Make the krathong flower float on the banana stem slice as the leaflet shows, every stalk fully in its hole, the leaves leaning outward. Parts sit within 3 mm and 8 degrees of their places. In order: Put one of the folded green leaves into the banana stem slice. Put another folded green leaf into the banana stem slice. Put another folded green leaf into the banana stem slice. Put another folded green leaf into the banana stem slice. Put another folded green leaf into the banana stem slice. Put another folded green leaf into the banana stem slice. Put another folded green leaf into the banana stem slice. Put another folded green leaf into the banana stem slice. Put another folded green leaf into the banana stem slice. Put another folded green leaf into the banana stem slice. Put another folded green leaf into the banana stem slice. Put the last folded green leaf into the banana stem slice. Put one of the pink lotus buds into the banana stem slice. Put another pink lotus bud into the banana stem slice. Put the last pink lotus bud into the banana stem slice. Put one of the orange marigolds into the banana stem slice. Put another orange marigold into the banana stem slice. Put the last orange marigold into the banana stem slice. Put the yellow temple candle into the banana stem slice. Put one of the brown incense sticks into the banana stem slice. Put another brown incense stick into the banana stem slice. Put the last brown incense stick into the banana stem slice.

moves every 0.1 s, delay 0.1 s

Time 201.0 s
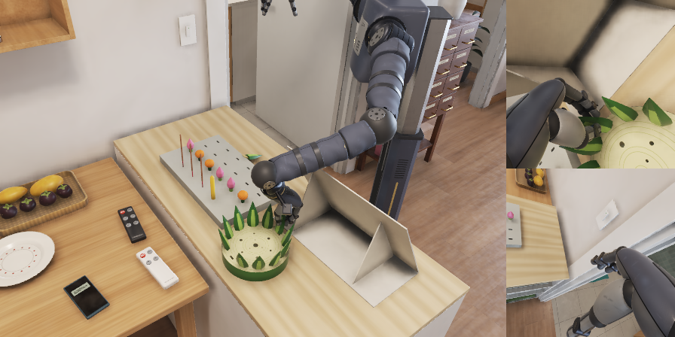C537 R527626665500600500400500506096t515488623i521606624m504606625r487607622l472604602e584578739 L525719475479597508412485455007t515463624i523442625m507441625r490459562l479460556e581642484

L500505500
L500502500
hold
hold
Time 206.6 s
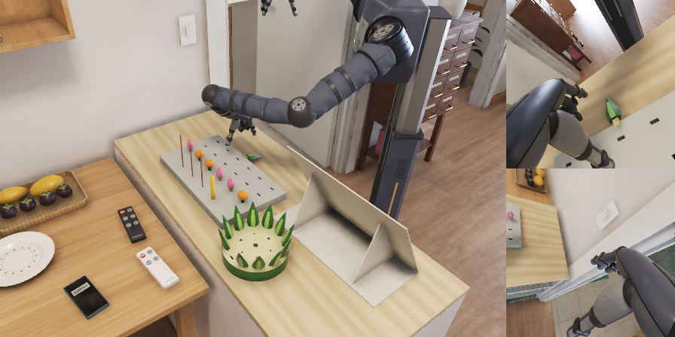C537 R527626665500600500400500506096t515488623i521606624m504606625r487607622l472604602e584577739 L493712577500600500420500440072t515512623i515394624m506457574r490459566l478460559e538657529

Le494484492
Le494483493
Le494483494
Le494482495
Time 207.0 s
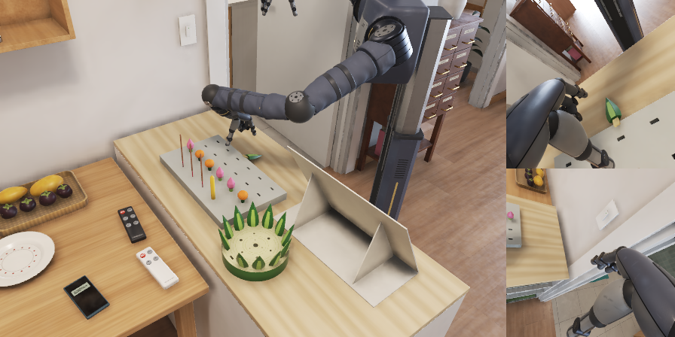C537 R527626665500600500400500506096t515488623i521606624m504606625r487607622l472604602e584577739 L493712577500600500420500440072t515512623i515394624m506457574r490459566l478460559e536650526

Le493482497
Le493482498
hold
hold
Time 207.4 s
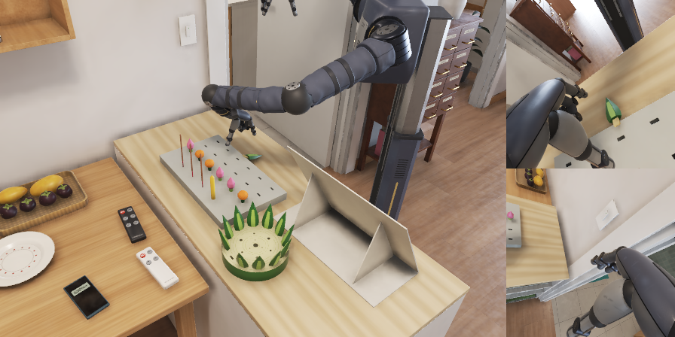C537 R527626665500600500400500506096t515488623i521606624m504606625r487607622l472604602e584577739 L493712577500600500420500440072t515512623i515394624m506457574r490459566l478460559e534644525

hold
L501501500498503499500t500490502i500505502
L502501501496507497500t500483502i500511502
L502501503495510497500i500511501e491496518
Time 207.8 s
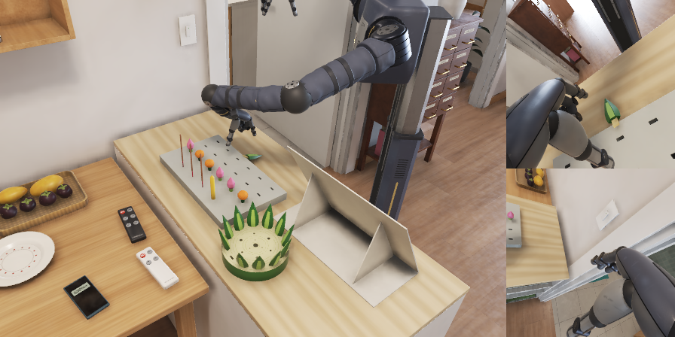C537 R527626665500600500400500506096t515488623i521606624m504606625r487607622l472604602e584577739 L493712577502600497417500444060t515504625i515400625m506457574r490459566l478460559e532644528

L502501503494511497500t500490500i500512500
L502501502493512497500t500492499i500510499
L503502502493513497500t499490499i500512500
L504502503492514497500t500495500i500507501
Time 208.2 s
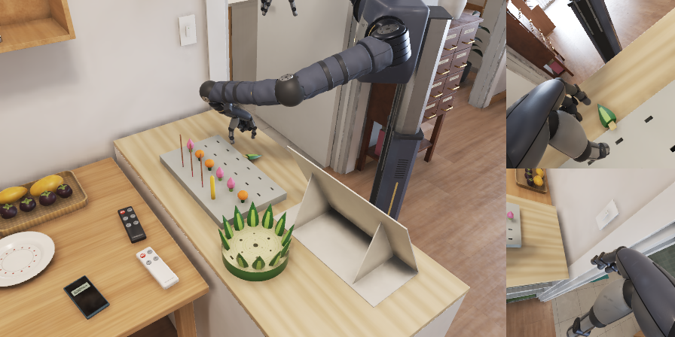C537 R527626665500600500400500506096t515488623i521606624m504606625r487607622l472604602e584577739 L494713577505599487408499460040t515490624i515415625m506457574r490459566l478460559e529643536

L504503503491515497500t500489500i501512500m500500499r500500499l501500499
L504503504491516498500t500499500i500503500m500499500r500501500l501500500
L504503504490517499500t500498500i500503500m500500501
L505504504489517499500t500492499i500510499m500500499
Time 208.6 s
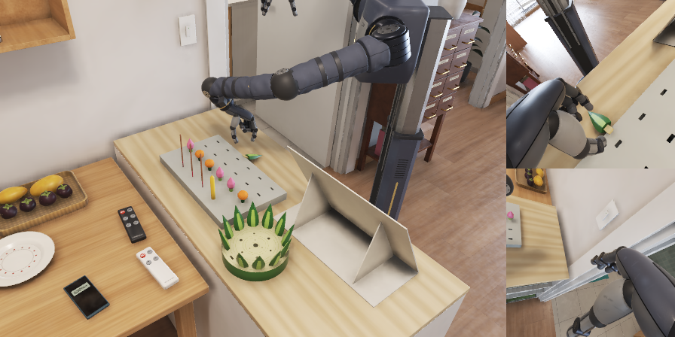C537 R527626665500600500400500506096t515488623i521606624m504606625r487607622l472604602e584577739 L496714578503596473402499483031t515485624i515422626m506456574r490460566l479461559e527643547

L506505503489517499500t501479496i502523495m500500497r500500497l500500497
L506506503490518500500t500501500i500498500m501500500r500499500l500501500e497498519
L506506503490518501500t500507501m500500501r500500501
L506506504489518502500l500500502
